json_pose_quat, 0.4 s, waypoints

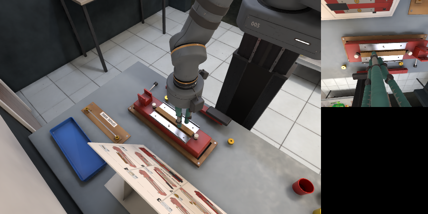R 425 -66 106, -1 1 -100, 66 -75 -2, 19. Base. Camera 724 129 665, -42 -42 -80, -68 74 -3
{"arm": {"position": [0.425, -0.066, 0.106], "rotation": [0.007, -0.937, -0.350, 0.004], "gripper": 0.019}, "base": [0.000, 0.000, 0.000]}

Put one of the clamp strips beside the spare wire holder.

{"arm": {"position": [0.462, -0.130, 0.098], "rotation": [0.004, -0.967, -0.256, 0.003]}}
